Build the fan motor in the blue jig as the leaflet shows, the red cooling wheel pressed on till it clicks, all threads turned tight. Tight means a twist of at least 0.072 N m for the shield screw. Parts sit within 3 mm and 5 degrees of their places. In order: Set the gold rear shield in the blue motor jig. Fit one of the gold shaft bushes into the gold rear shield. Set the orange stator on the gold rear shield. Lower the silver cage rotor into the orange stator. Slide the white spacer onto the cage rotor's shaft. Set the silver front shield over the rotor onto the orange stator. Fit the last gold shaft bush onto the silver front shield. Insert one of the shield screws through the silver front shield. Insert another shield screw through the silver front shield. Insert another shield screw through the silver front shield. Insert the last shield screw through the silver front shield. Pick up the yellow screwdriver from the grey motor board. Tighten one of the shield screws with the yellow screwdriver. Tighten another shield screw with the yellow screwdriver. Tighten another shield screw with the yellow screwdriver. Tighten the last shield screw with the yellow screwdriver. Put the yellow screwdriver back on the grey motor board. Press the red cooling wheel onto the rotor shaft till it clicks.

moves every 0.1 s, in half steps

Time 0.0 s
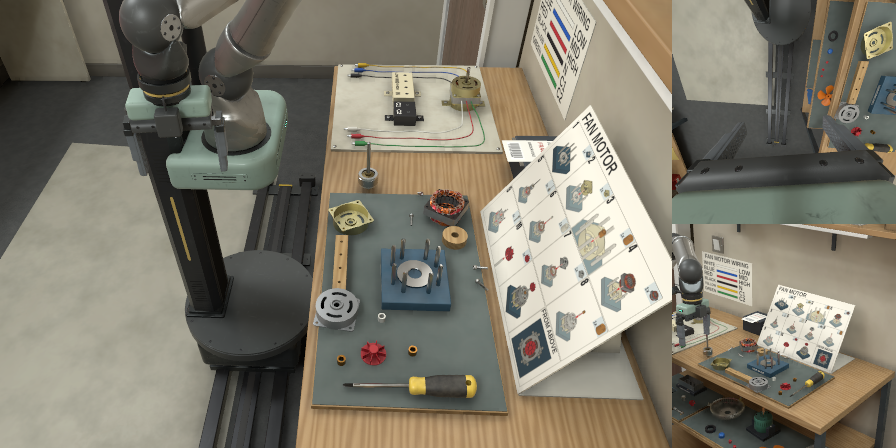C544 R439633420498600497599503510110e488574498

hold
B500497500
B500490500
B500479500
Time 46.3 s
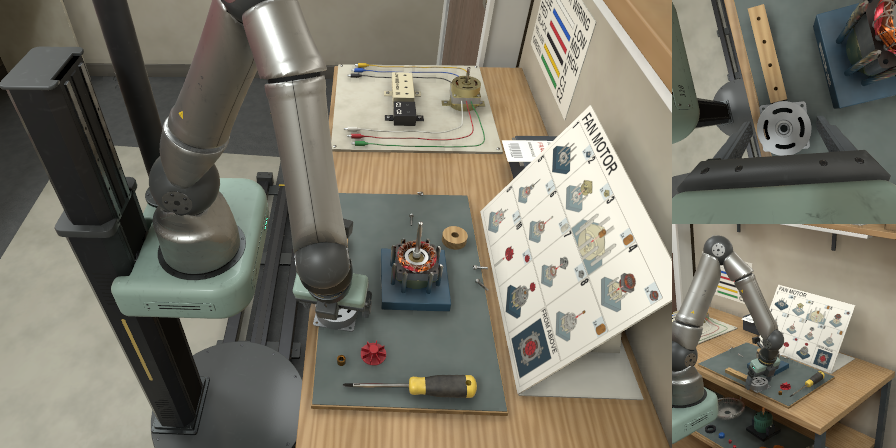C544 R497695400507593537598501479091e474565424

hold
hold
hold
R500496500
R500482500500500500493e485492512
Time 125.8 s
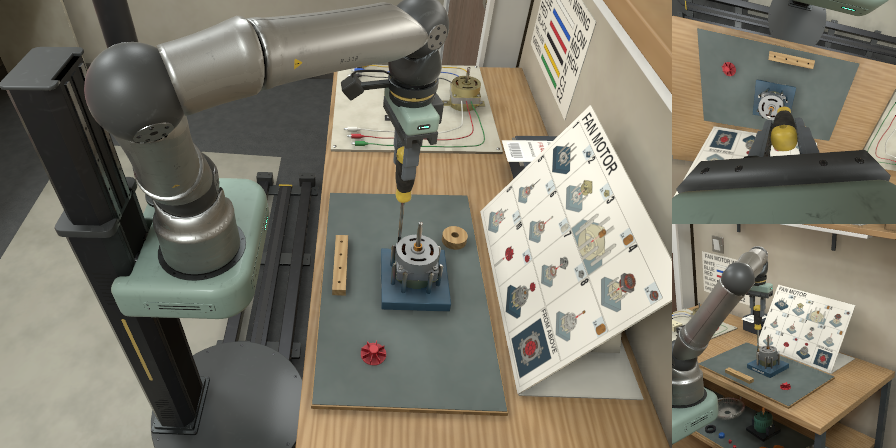C544 R524637423499600500478500597031e447574377

R503502499
R503506499
R500510500498504499500
R500508500498520499500
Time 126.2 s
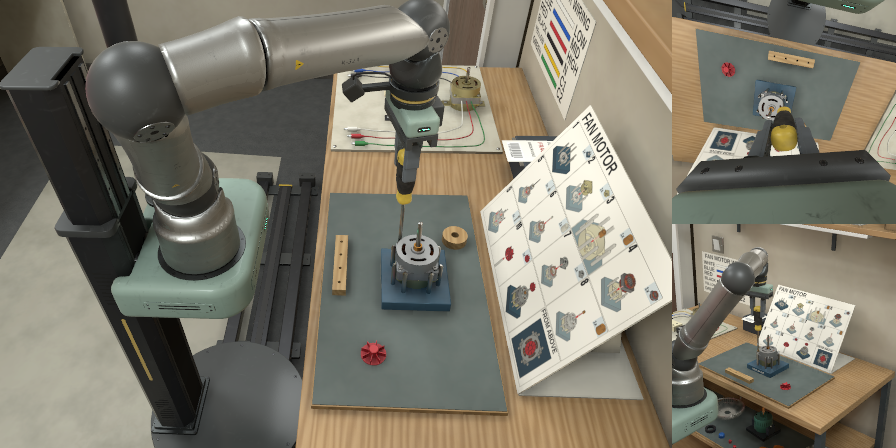C544 R524638423499600500481500598031e447574377

R500504500498540499500
R500504500498570499500
R501504503498598499500
R501504503498610499500
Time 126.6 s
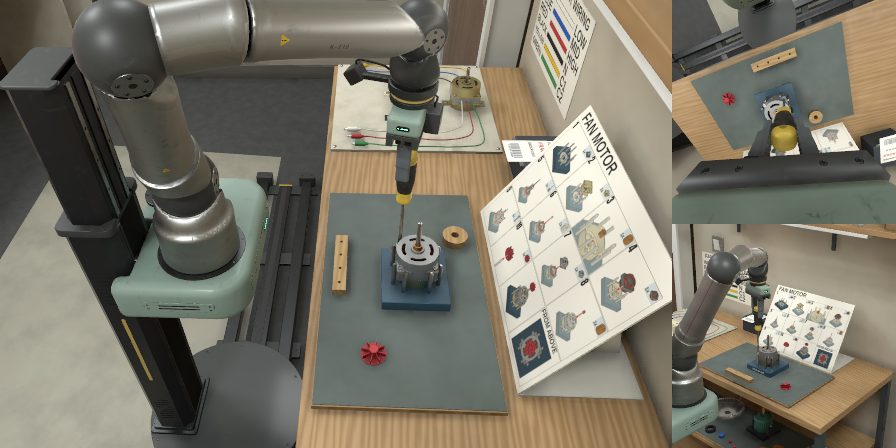C544 R524638423499600501539500592031e443567387

R501504503498610499500
R502504501498610499500
R504504501497610501500
R504504501497612501500
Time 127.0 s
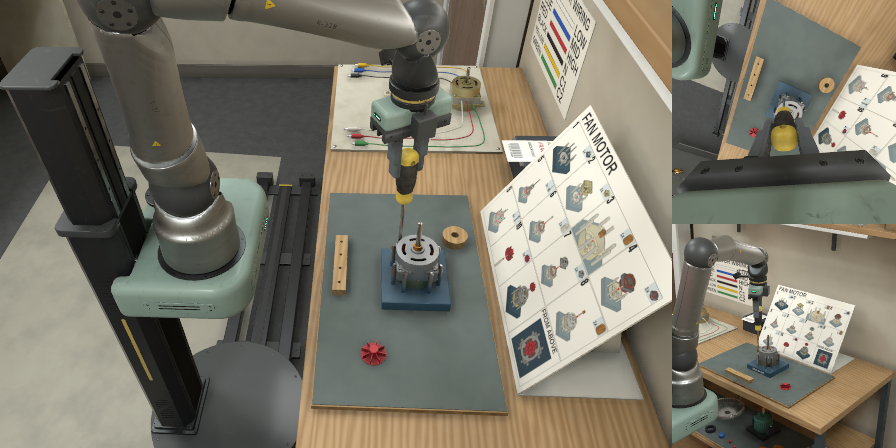C544 R525638424500600501594500533031e439558407

R504504501497612501500e499480585
R503504499497610501500
R503504499498610499500
R503504499498610499500
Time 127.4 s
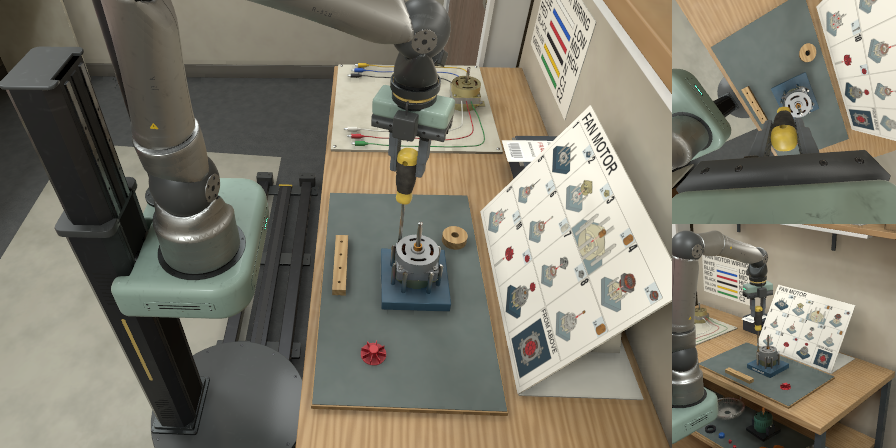C544 R526638424500600500587500451031e438555422

R503504497497612501500
R503506497499612502500
R501506496498610499500
R499506496498610499500
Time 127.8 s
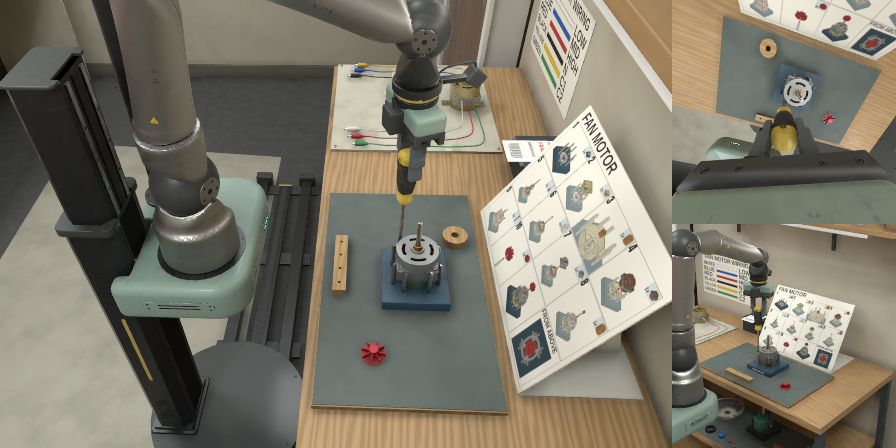C544 R526638423500600500532500405031e439555427

R499506496500612500500
R499506497500610500500
R499506497498610499500
R499506497498612499500
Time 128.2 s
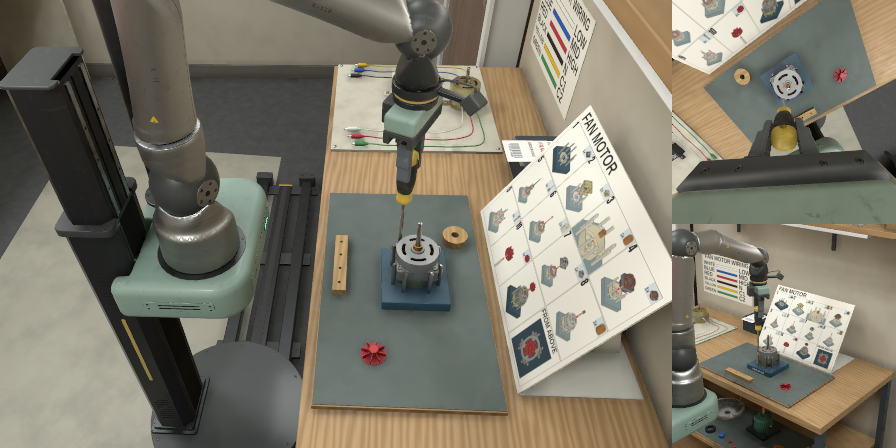C544 R526638423500600499442499419031e439555428

R499506497500612500500
R498506499500610500500e499500496
R496506499498610499500
R496506499498610499500
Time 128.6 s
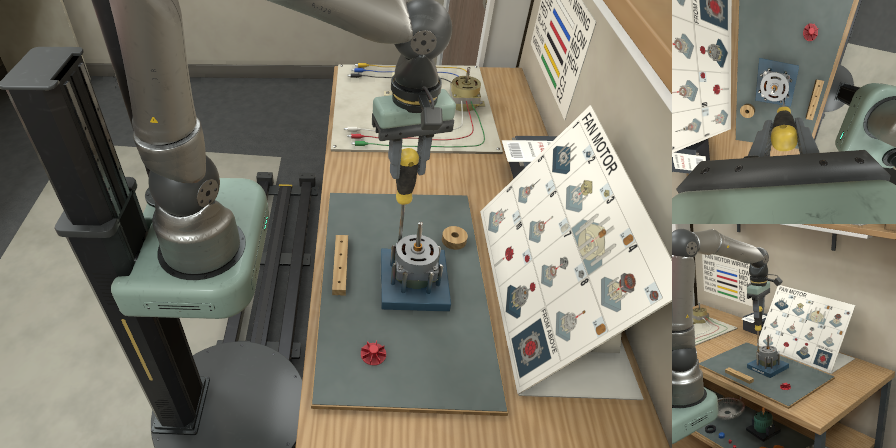C544 R525638422499600499401499489031e439555428

R498506499501612498500
R497506501500612500500
R497506501498610499500
R499506502498610499500
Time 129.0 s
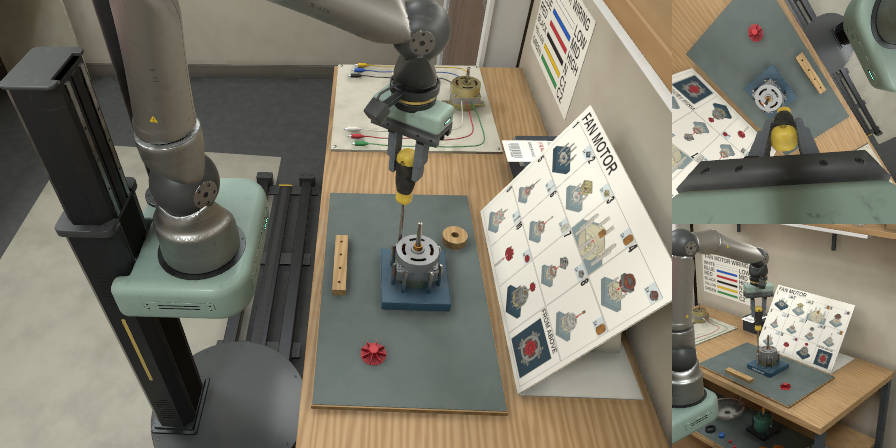C544 R525639423499600499425499567031e439555428

R499506502499608497500
R499506502498596499500
R500506500499576497500
R500506500498544499500
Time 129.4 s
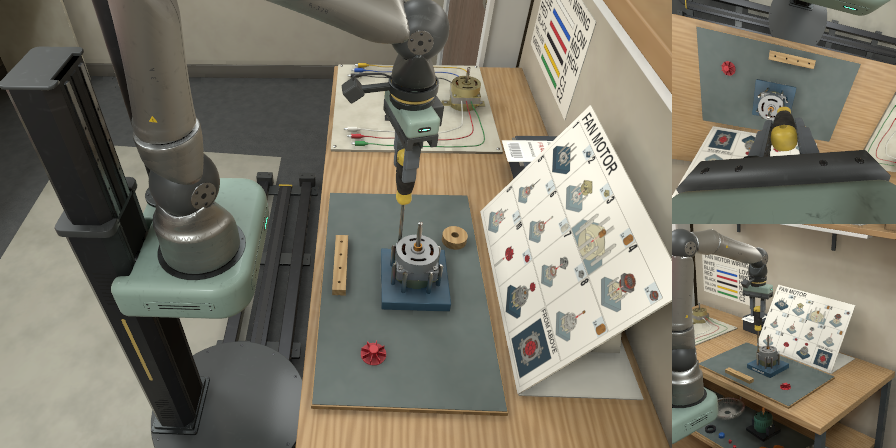C544 R524639423499600500480500598031e438555428

hold
hold
hold
R501498498498496499500
R501492498498488499500
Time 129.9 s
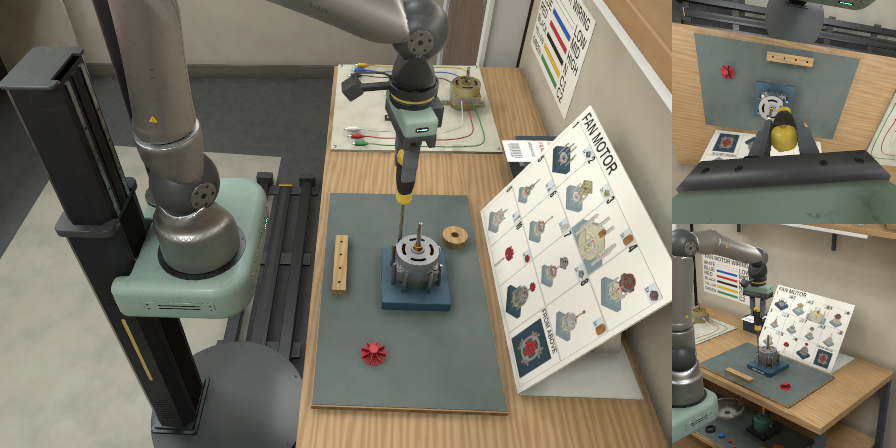C544 R524639423499600500483500598031e438555428

R501492498500472500500
R503496499500456500500
R503500499500430500500e501500492
R501500498500404500500
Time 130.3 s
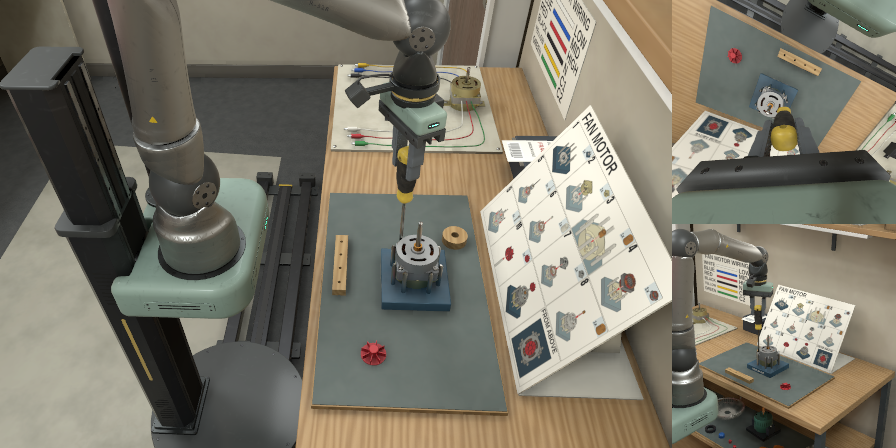C544 R525637423499600499449500586031e438555427

R501500498502394501500
R503500497502394501500
R504500499500392500500
R503500499500392500500
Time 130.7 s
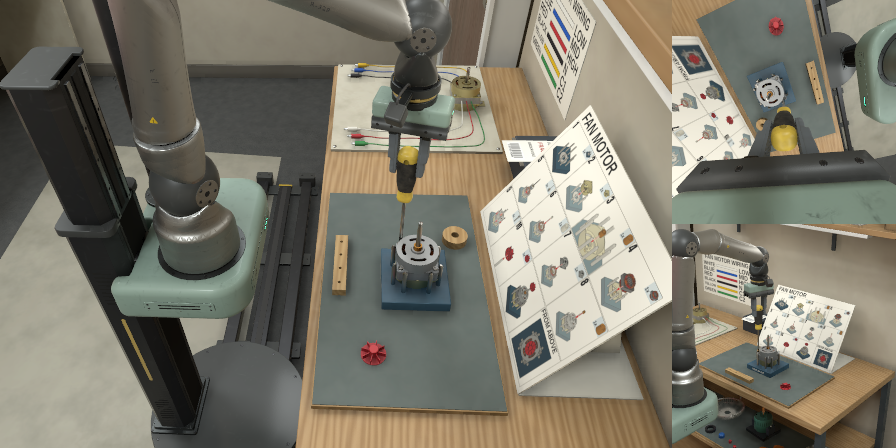C544 R525638422499600499405499531031e438555427

R503500499500392500500
R504500501502392501500
R503500503502392501500e502502494
R503500503500392500500
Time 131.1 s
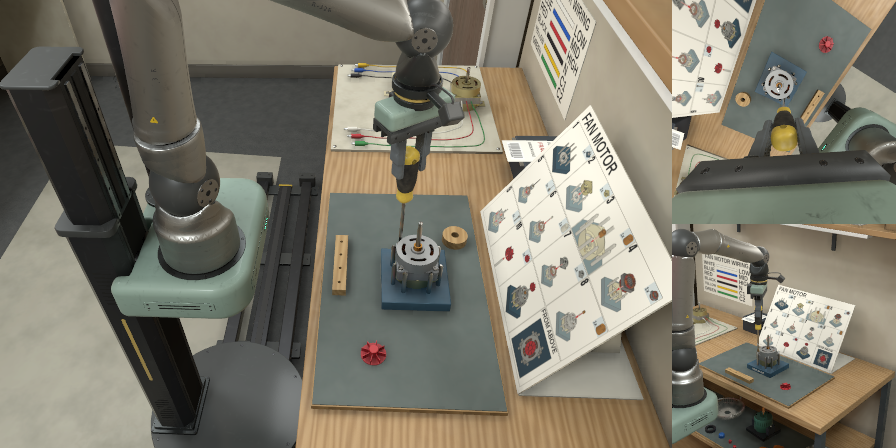C544 R526638423500600500419499442031e439555427

R502498501500390500500
R501498503500392500500
R501500503500392500500
R499500502500392500500e501500490
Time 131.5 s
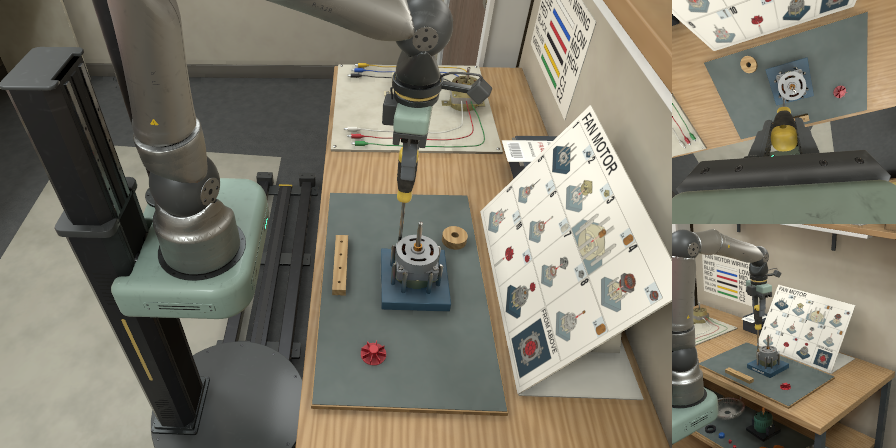C544 R526637423500600500489500401031e439555426

R499500502500392500500
R499500504500392500500e500502481
R499500504500392500500
R497500501500392500500e500506464
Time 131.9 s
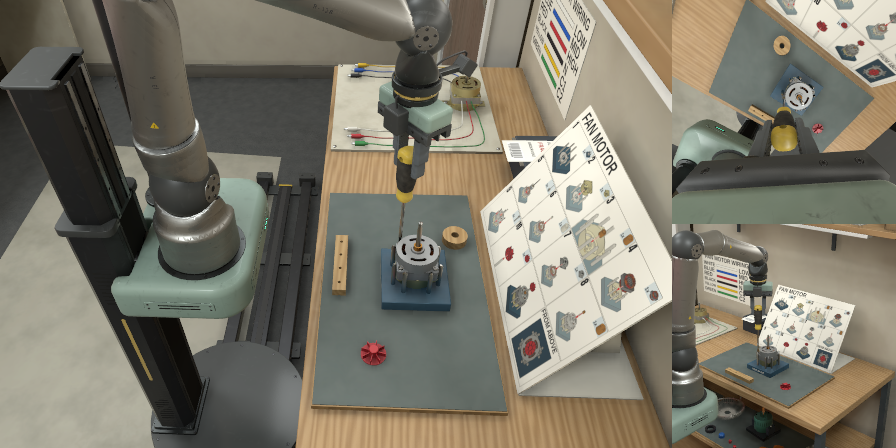C544 R526638424500600500566500425031e438555422

R497500501500392500500e500508447
R497500501500392500500
R496500501501392503500e506520417
R496500501501392503500
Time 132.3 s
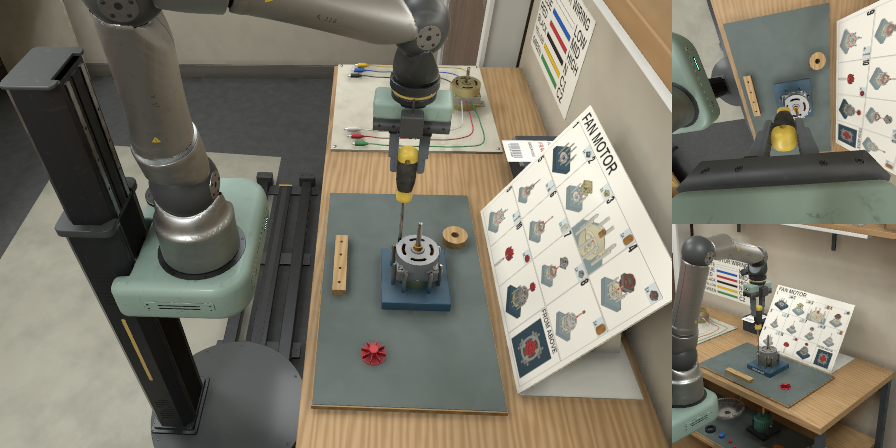C544 R525638424499600500600501498031e439558407

R498500499500392500500
R498498499501392498500
R497500497502392501500
R499500497502394501500
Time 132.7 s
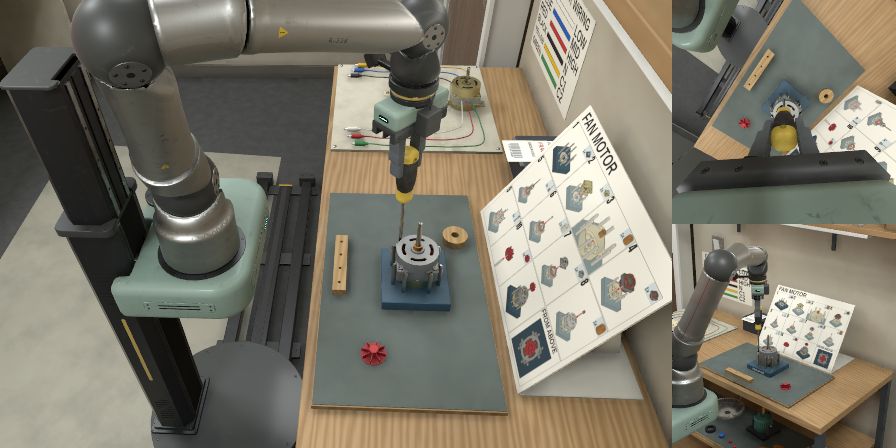C544 R525637423499600500568501573031e443567387

R498500499500392500500
R499500497500394500500
R499500497502408501500e535554438
R501500498502426501500
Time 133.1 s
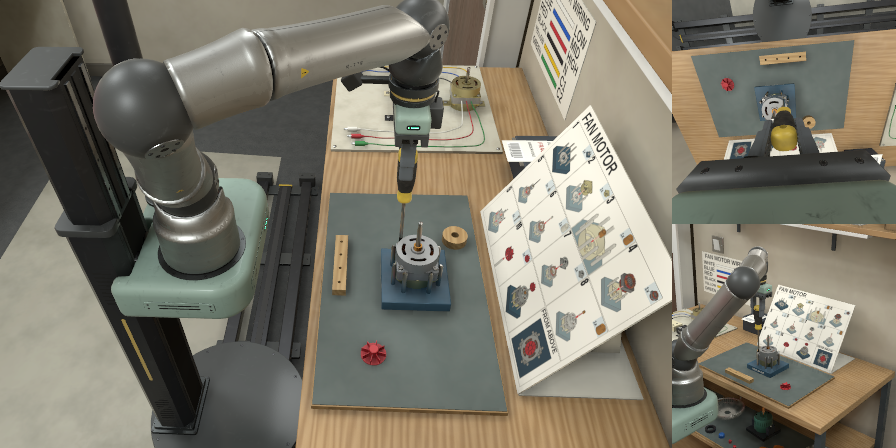C544 R524637423499600500497500600031e450578372

R501500498500458500500
hold
hold
hold
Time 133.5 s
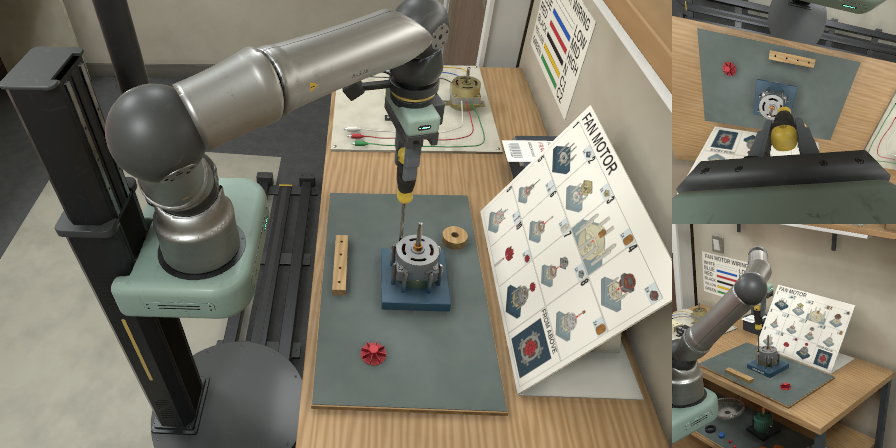C544 R525637423499600500478500598031e452582369

R497502501500500500500
R497502503
R497506503
R499510502500504500500
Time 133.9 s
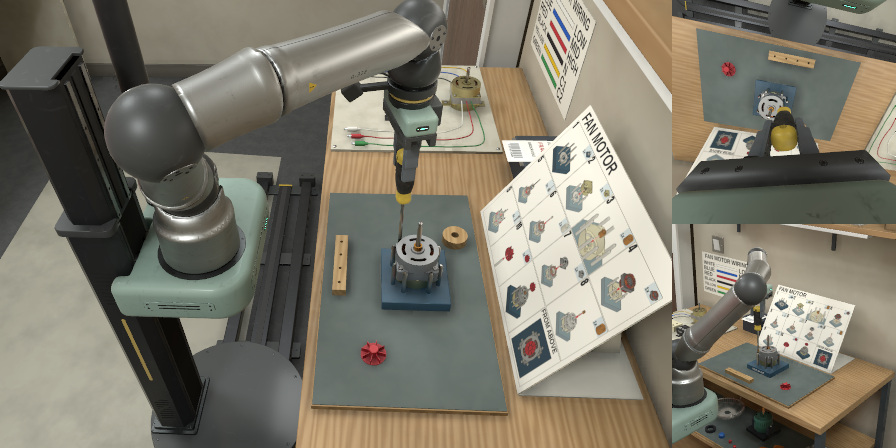C544 R524638423499600500478500598031e452581369

R500506500500520500500
R500506500499540502500
R499506502500570500500
R499506502500598500500
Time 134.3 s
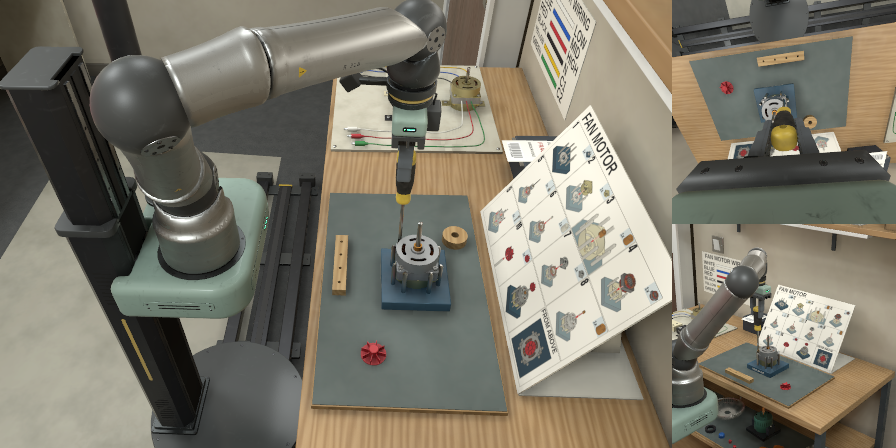C544 R524639423500600500509500600031e449576374

R501506503499608502500
R501506503499610502500e472450577
R501506503499612502500
R501506503499610502500
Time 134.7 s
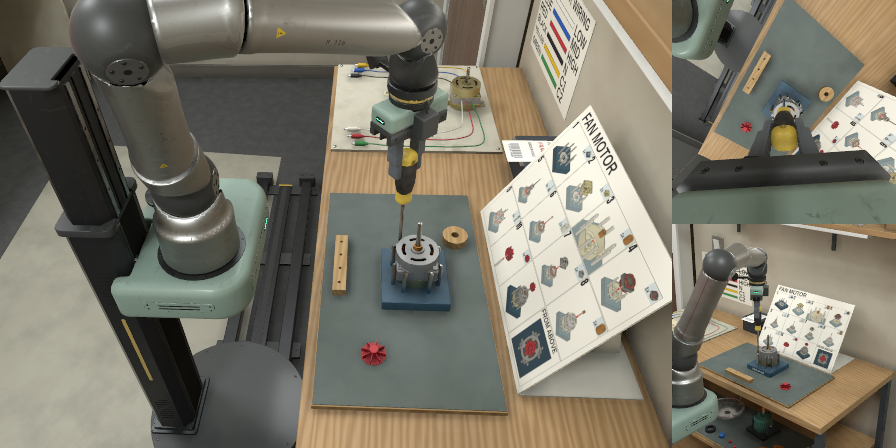C544 R525639424500600501586500551031e442565391

R502506501497610501500
R502506501497610501500
R503506499499612502500e493472591
R501506498499612502500
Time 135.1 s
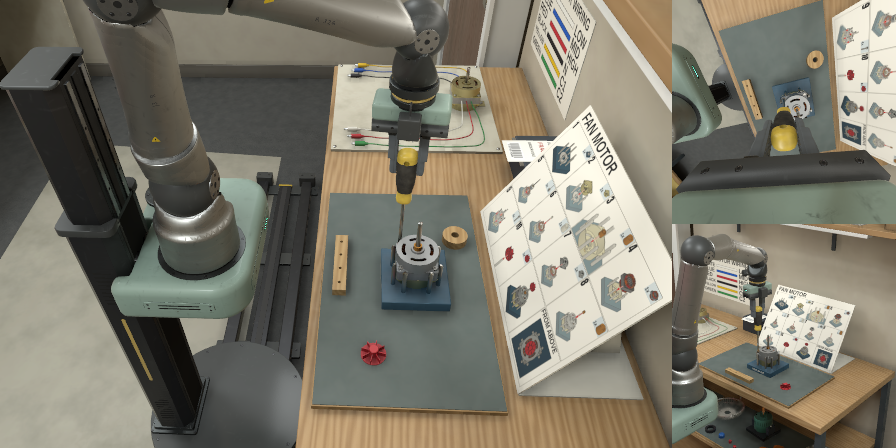C544 R525639424501600501595500470031e438557411

R501506498499610502500
R501506498499610502500
R501506498499610504500
R499506497499610502500
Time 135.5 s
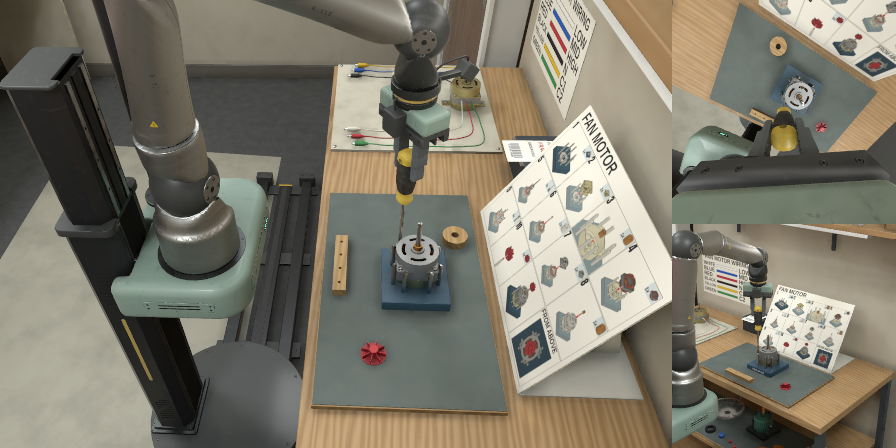C544 R526639424501600500542500409031e439555424

R496506499499610502500
R497506497499612502500
R496506499501612503500
R496506499501610503500
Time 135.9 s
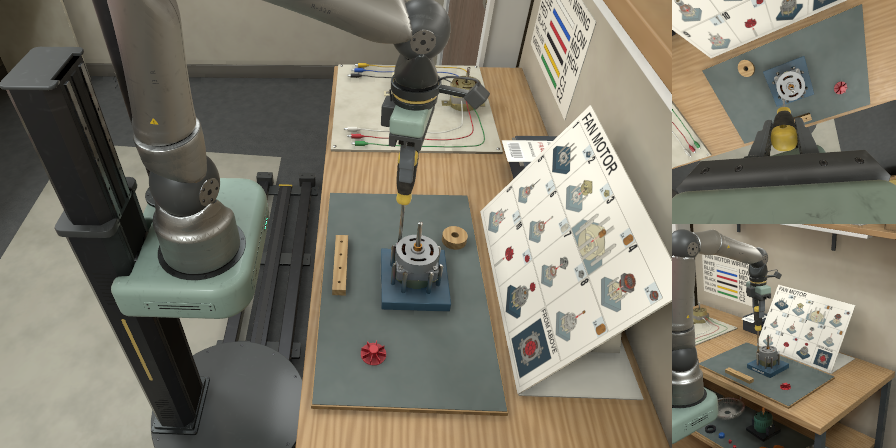C544 R526639423501600499460499408031e439555426

R496506499501610503500
R496506501502610501500
R494506500502610501500e499500496
R494506500502610501500
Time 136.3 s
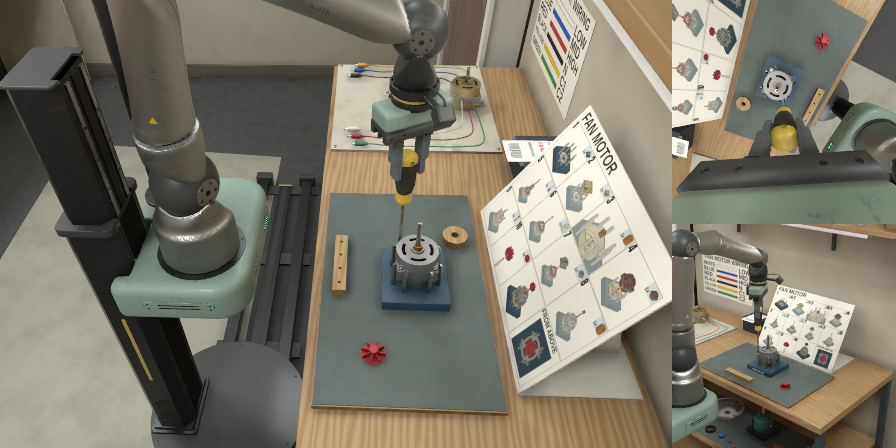C544 R525639422500600499405500468031e438555427

R495506502502610501500
R495506502502612501500
R497506503502612501500
R497506503502610501500
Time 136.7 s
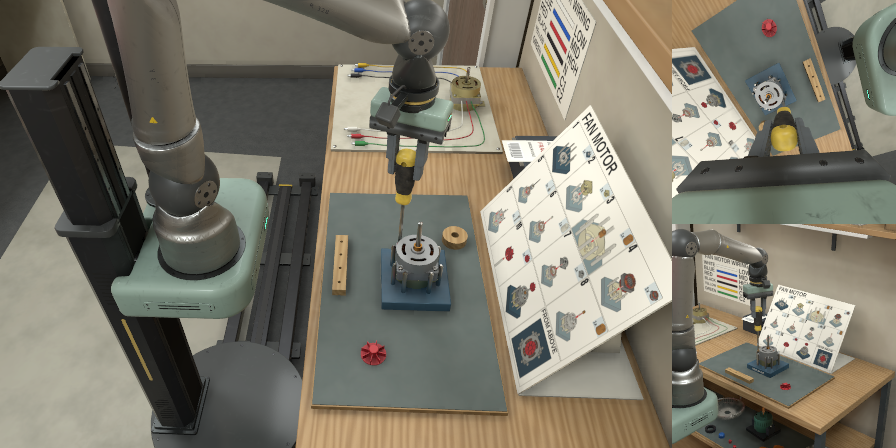C544 R525639423499600499413500549031e438555427

R497506503501610498500
R497506503501608498500
R499506504500594500500
R501506503500576500500
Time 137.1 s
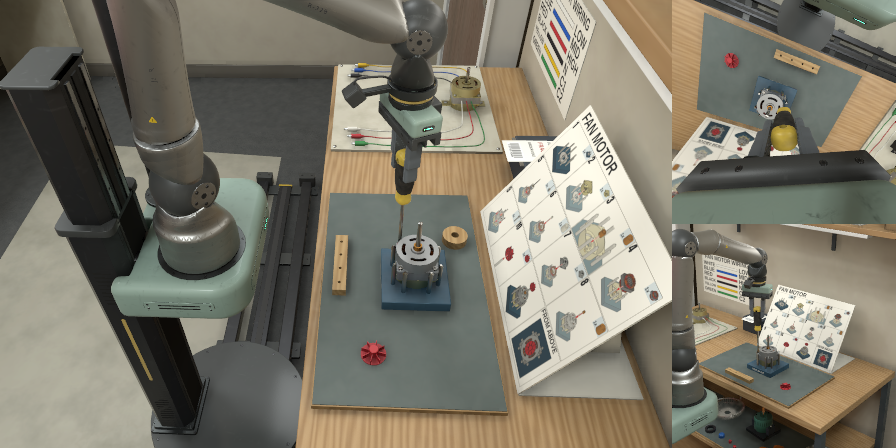C544 R524639423499600499469500595031e438555428

R499506502500544500500
R500506500500516500500
R500506500
hold
hold
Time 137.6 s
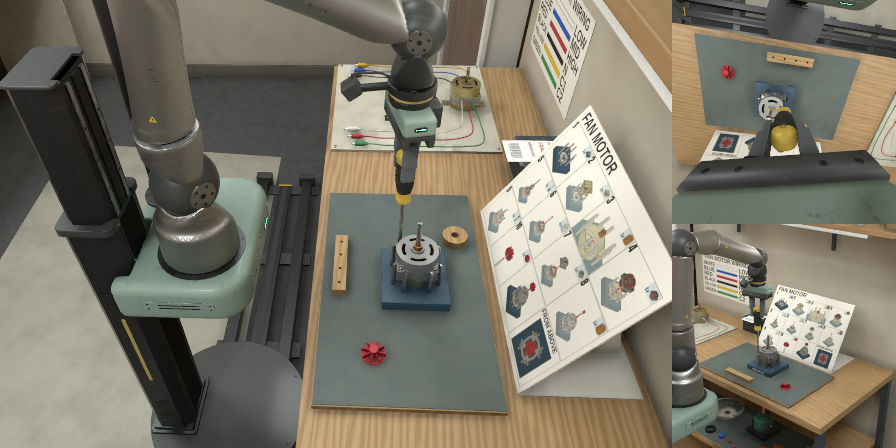C544 R524639423499600500482500598031e438555428

R500500500500494500500
R500494500500486500500
R500492500500474500500e498502489
R501494498500456500500
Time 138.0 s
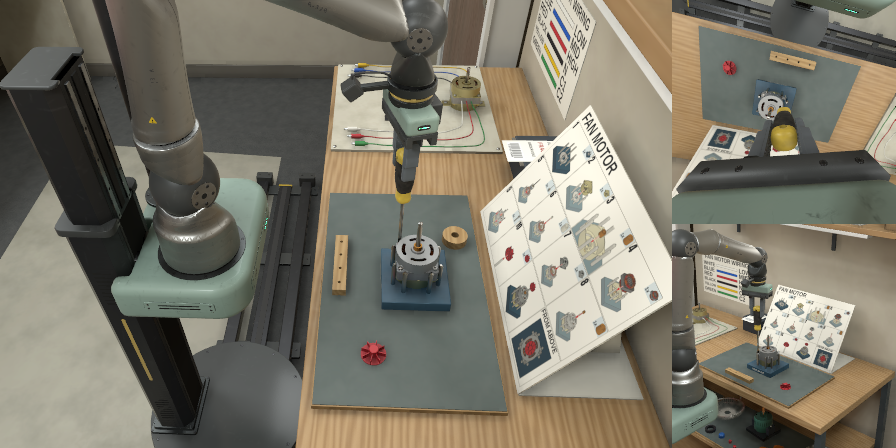C544 R524638423499600499471500596031e437555427

R503500499500428500500
R501500496502406501500
R501500496502396501500
R503500499500392500500
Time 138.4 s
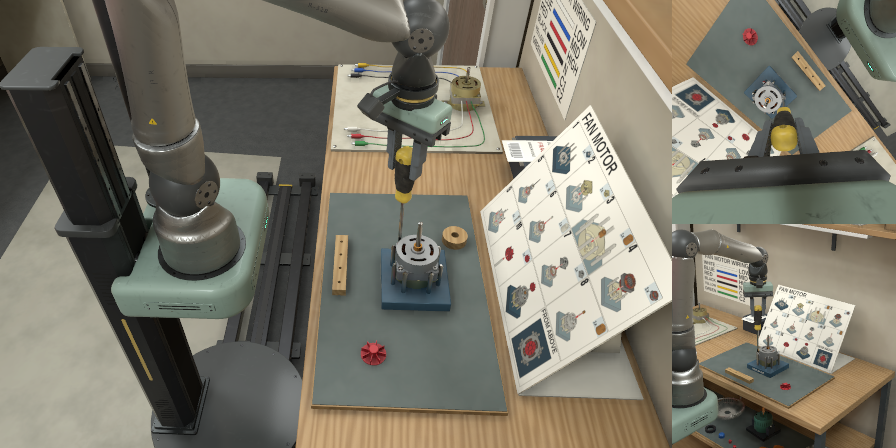C544 R524638423499600500418499558031e438555427

R504500499500390500500
R504500499502392501500
R502500501502392501500e501500492
R502500501500392500500
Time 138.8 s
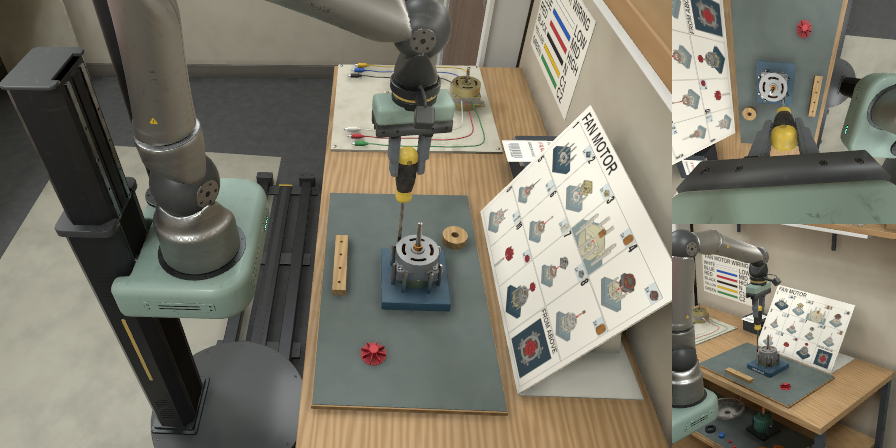C544 R525638423499600499402499478031e438555426

R502500501500392500500
R503500503500392500500
R503500503500392500500
R501500503500392500500e501500490
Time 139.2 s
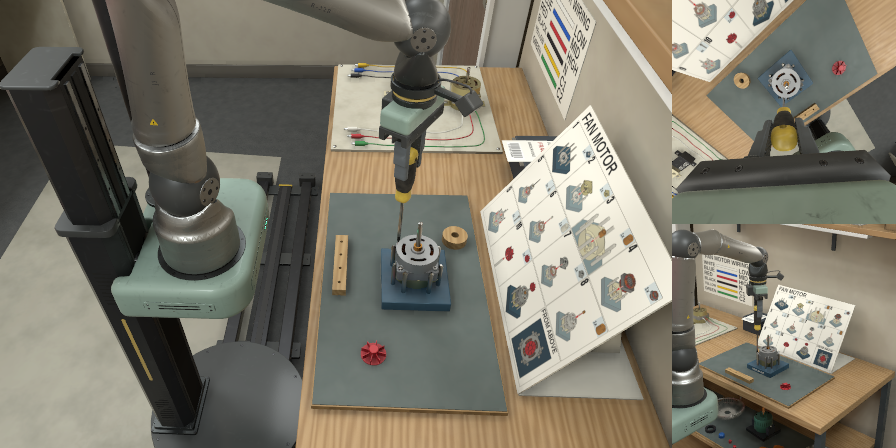C544 R526638423500600499451499413031e438555426

R499500502502392501500
R499500502502392501500e500502481
R501498504500392500500
R499498502500392500500e500506466
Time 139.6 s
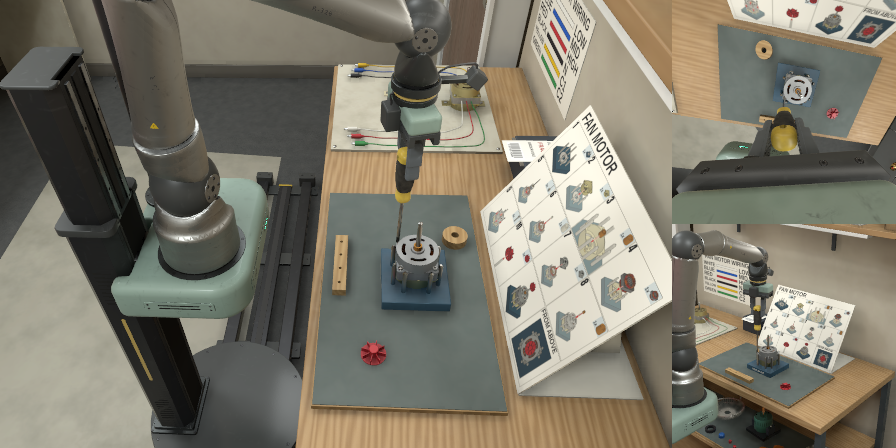C544 R526638424500600500531500405031e438555422

R499500502500392500500
R497500501500392500500e502512435
R497500503500392500500
R497500501500392500500e511526410
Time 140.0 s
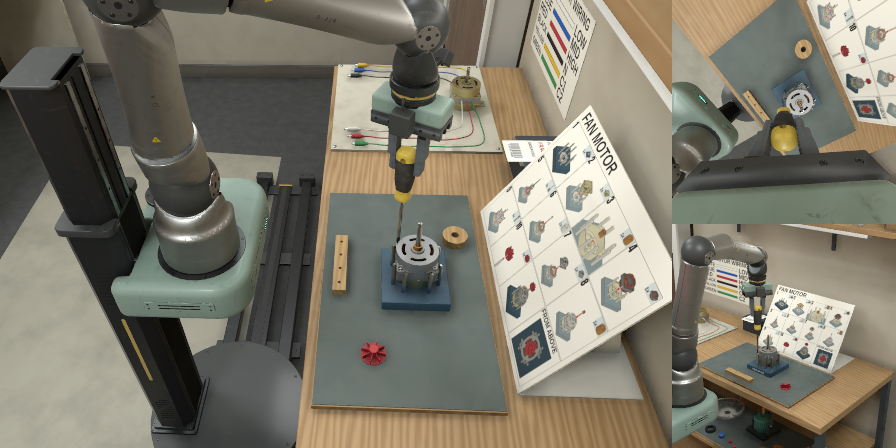C544 R525638424500600500591500459031e439558408

R497500501500392500500
R496500499502392501500
R496500499502394501500
R498500499500394500500
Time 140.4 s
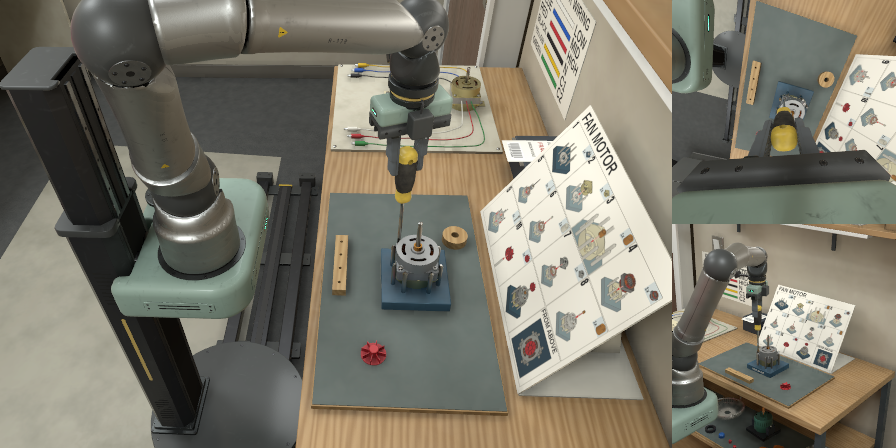C544 R524638424499600500592500540031e443566388

R498500499500392500500e533554420
R499500497500392500500
R499500497502392501500
R498500499502396501500
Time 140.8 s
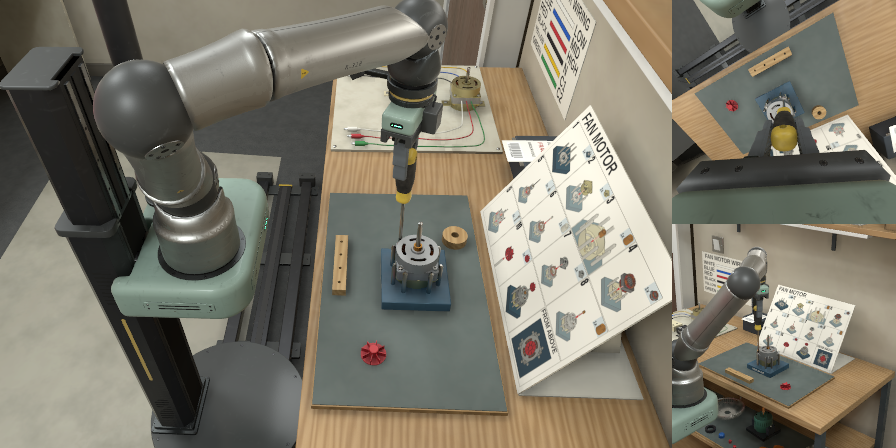C544 R524638424499600500532500595031e450579372

R499500497500408500500
R499500497500426500500e532548465
R500500500500458500500
hold
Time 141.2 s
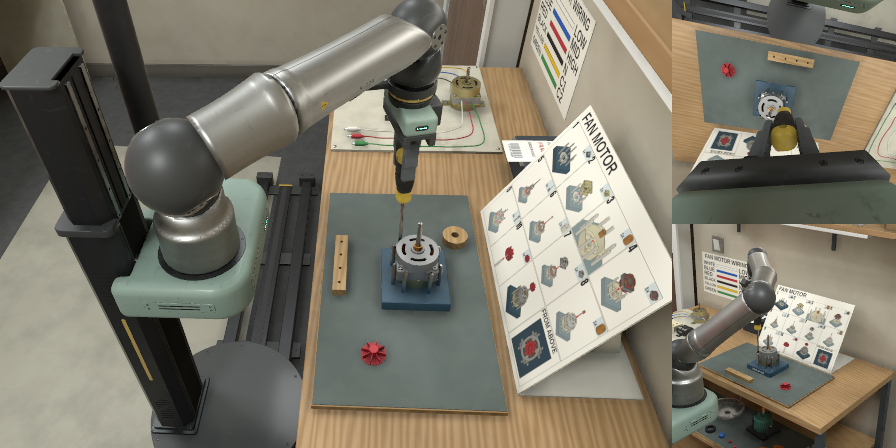C544 R524638423499600500478500598031e457589364

R500498500
R501498498500500500500
R500500500
hold
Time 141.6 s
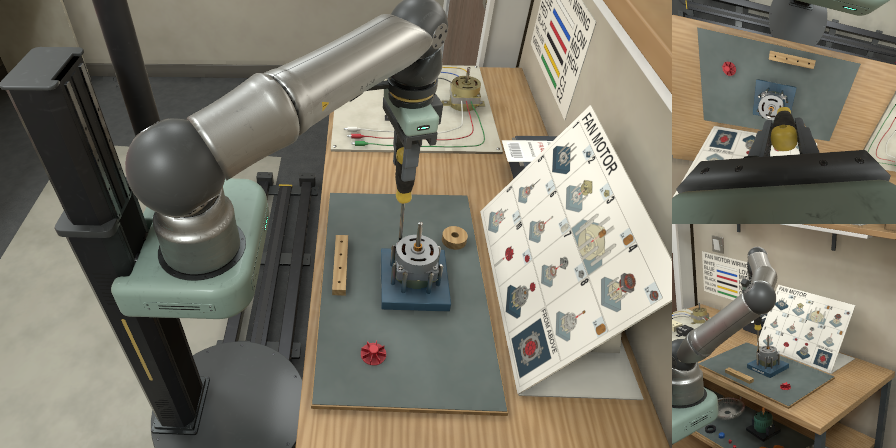C544 R524638423499600500477500597031e457589364

R500506500
R498512499500504500500
R498508499500520500500
R499506502500540500500
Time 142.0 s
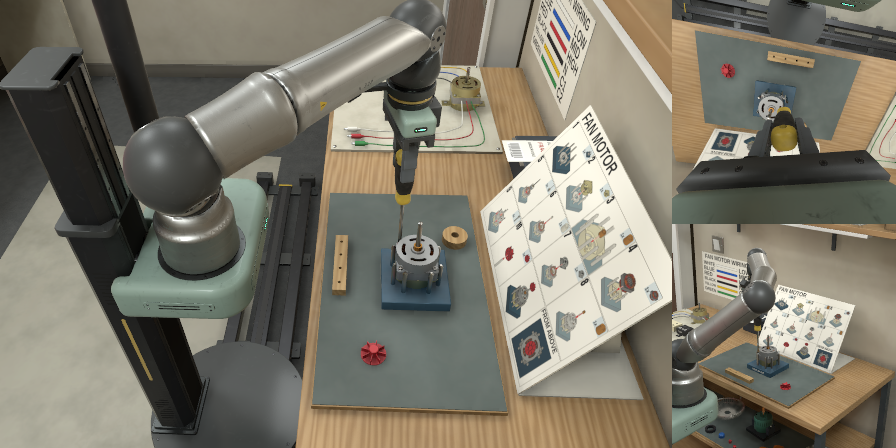C544 R524639423500600500483500599031e456588365

R501506503499568502500
R501506503499592502500
R499506502500604500500e464444553
R499506502498606499500
